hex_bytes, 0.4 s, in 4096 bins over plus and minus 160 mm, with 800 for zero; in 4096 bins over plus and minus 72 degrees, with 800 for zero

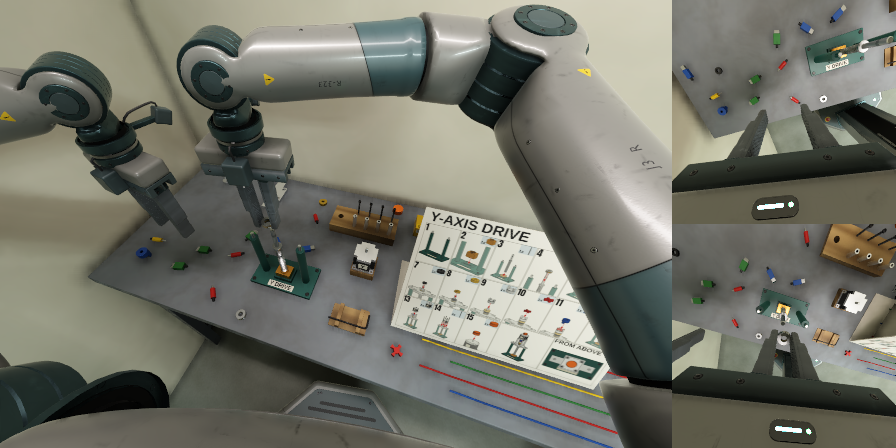R -132 364 314, 0 100 -1, 99 0 -15, 22. L -330 392 327, 0 100 0, 89 0 -45, 60. Base. Head 9 50. Camera 1399, 0 77 64, 100 0 0

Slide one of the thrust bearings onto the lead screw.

8437EB8E0800800800FFF800800800800800800881800800800800800
